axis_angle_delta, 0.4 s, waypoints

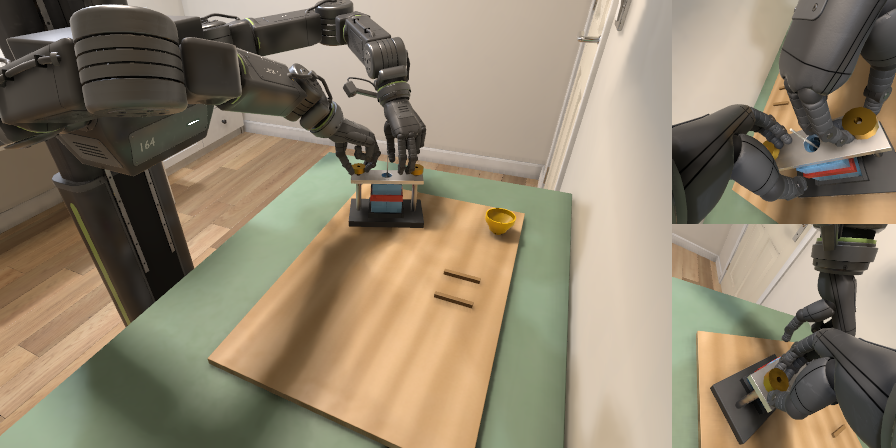R 450 134 905, 6 9 -99, 69 71 10, 18, tips 12 25 103, 19 57 105, 6 54 104, -9 36 47, -18 35 43. L 515 183 905, 1 1 -100, -71 70 0, 41, tips 13 -14 104, 20 -65 106, 6 -69 106, -9 -34 56, -18 -33 50. Base. Camera 736 -518 1261, -38 73 -57, 90 44 -4

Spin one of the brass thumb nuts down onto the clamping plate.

right position: 0.0 0.1 -0.3; rotation: -0.80 0.59 -0.09 0.2; gripper: 0.2; thumb: 0.4 2.5 -1.1; index: -0.2 -1.6 -0.5; middle: 0.0 -0.9 -0.3; ring: 0.0 -0.1 0.0; little: 0.1 -0.1 0.1
left position: 2.1 3.4 -0.1; rotation: -0.03 0.88 0.48 0.3; gripper: 3.6; thumb: 0.0 0.0 0.0; index: 0.0 0.1 0.0; middle: -0.1 0.9 -0.1; ring: 0.0 0.0 0.0; little: 0.0 0.0 -0.1
base: 0.0 0.0 0.0
